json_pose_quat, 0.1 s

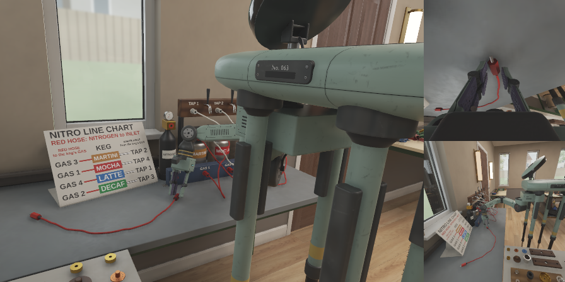R 631 78 772, -21 31 -93, -82 -57 0, 29. Base. Camera -334 501 1271, 83 -50 -25, -50 -86 5
{"arm": {"position": [0.631, 0.078, 0.772], "rotation": [0.088, -0.869, 0.456, 0.169], "gripper": 0.029}, "base": [0.000, 0.000, 0.000]}

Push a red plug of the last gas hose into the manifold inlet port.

{"arm": {"position": [0.633, 0.076, 0.790], "rotation": [0.065, -0.877, 0.460, 0.126]}}
